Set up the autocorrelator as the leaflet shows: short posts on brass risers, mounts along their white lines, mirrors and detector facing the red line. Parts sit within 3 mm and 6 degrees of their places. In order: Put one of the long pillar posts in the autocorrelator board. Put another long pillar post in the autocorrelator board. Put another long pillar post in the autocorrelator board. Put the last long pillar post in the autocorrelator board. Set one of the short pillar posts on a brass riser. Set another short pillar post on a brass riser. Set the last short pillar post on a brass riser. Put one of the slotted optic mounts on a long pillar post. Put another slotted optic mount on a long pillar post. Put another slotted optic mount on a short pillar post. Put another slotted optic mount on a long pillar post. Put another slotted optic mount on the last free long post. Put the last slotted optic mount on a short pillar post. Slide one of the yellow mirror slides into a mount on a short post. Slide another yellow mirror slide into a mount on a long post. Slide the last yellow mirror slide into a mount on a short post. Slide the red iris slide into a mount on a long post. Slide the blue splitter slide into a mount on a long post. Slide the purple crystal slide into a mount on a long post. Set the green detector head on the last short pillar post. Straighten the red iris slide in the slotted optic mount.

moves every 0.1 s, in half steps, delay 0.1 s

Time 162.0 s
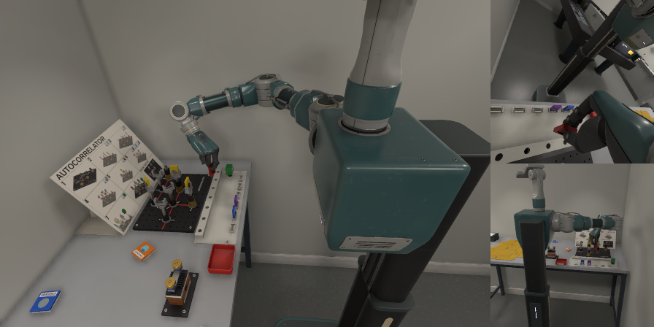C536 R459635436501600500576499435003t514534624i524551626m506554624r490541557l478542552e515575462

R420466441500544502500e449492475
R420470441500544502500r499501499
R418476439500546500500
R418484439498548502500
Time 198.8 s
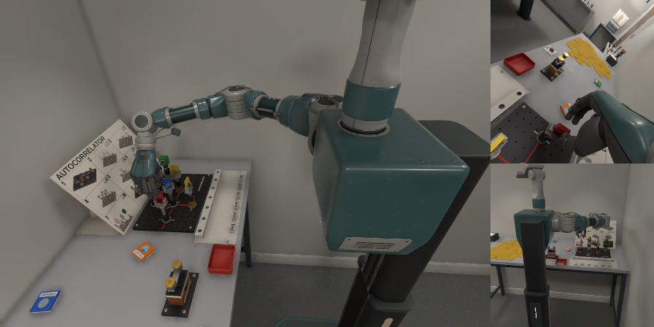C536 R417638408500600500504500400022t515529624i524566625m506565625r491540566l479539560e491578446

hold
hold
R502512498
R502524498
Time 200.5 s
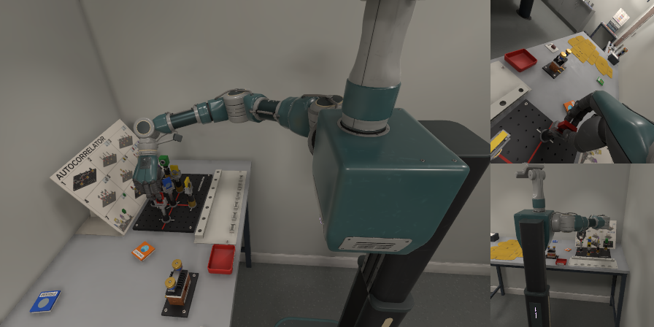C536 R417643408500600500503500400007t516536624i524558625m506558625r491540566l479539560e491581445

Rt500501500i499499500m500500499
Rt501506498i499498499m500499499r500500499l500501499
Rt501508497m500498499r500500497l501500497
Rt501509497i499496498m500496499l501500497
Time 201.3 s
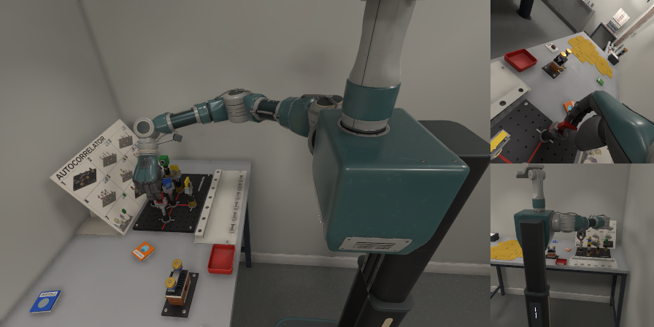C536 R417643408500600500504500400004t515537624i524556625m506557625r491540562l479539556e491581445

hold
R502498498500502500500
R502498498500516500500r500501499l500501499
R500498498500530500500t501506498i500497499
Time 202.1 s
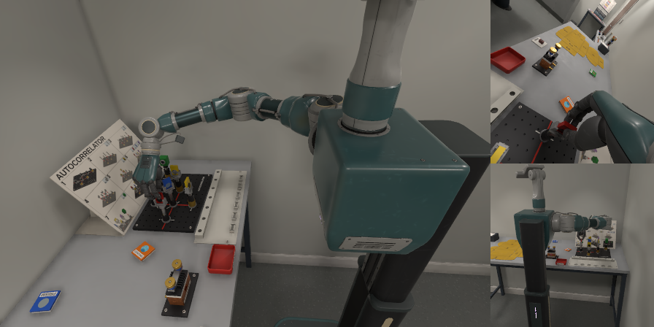C536 R417643408500600500488500401006t515536625i524557626m507557625r491541559l478540553e494581448

Rt500498500i500503500m500503500
R504494498i500502500m500502500
R504474500500506500500t500493500i500507500m500507500r500500502l501500502
R502448504500516502500t500488500i500512500m500511500l501500503e511472515
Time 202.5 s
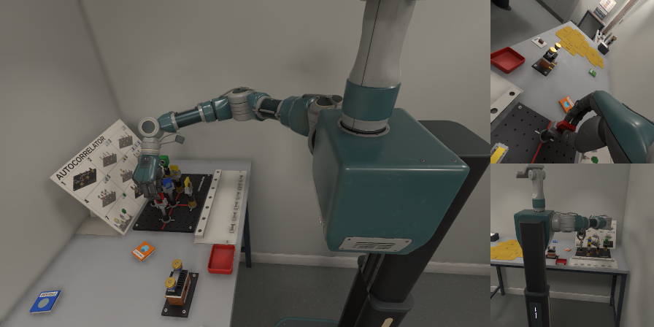C536 R417643408501600500487500401012t515534625i524560625m507561625r491540559l478539554e494581448

R504426518500534502500t500484500i500516500m500516500r500500502l500500503
R507416531500550500500t500483500i500517500m500517500r500500502l500500503
R511416551500562500500t500486500i500513500m500513500r500500502
R510422563500566500500r500500502l500500502
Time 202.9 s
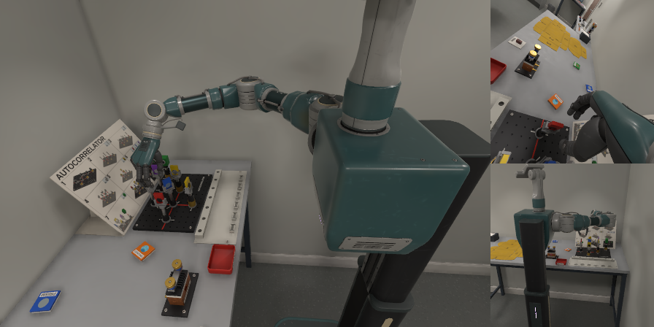C536 R417630412500600500466500406044t515518625i524577626m507577626r491540562l479539557e501574454

R509434572500568500500r500500502
R509442573500570498500
R511452575500570498500r499500502e552476521
R511458573500568500500e548476518
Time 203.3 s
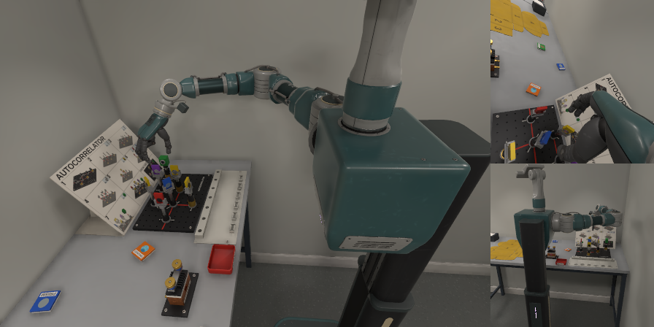C536 R419614429501600500421501438060t515509625i524584625m507584625r491540565l478539559e515568461

R509468572502568500500r500501501
R508476566502570500500
R507492552500570500500
R505502536500564500500
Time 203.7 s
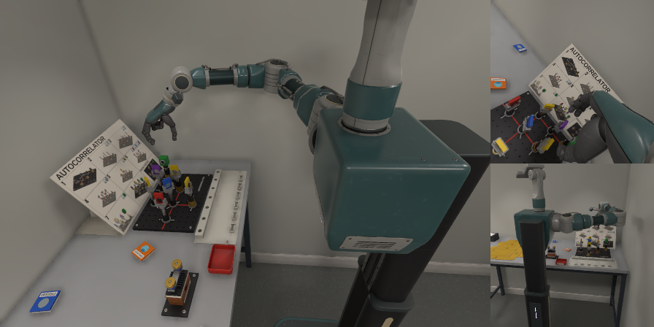C536 R420609444501600501401501484060t515509625i524584625m507584625r490540566l478539559e523564465

R504506518500540500500
R502502504500516500500
hold
hold
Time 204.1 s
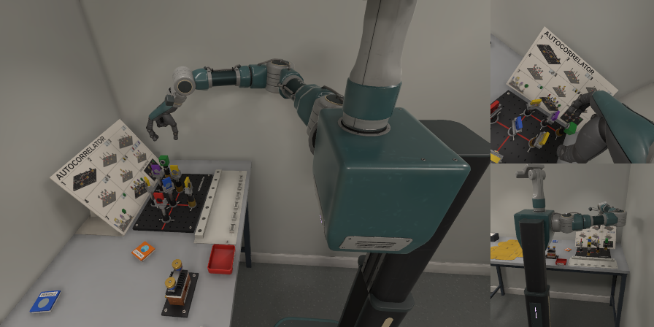C536 R420610448501600500400501508060t515509625i524584625m507584625r490540566l478539559e525564465

hold
hold
R504498496
hold
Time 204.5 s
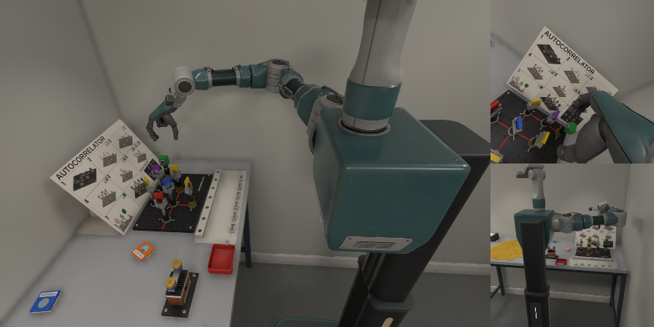C536 R420610448501600500400501508060t515509625i524584625m507584625r490540566l478539559e525564465

hold
hold
hold
hold
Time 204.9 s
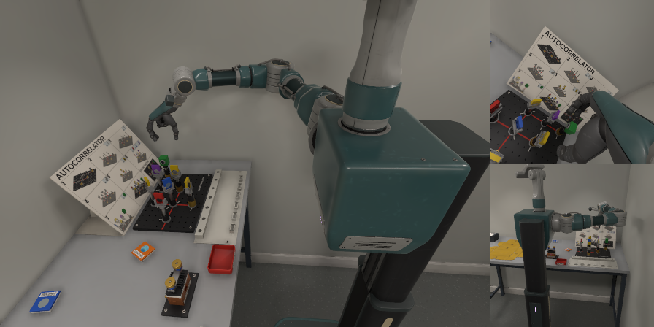C536 R421610447501600500400501508060t515509625i524584625m507584625r490540566l478539559e525564465

done
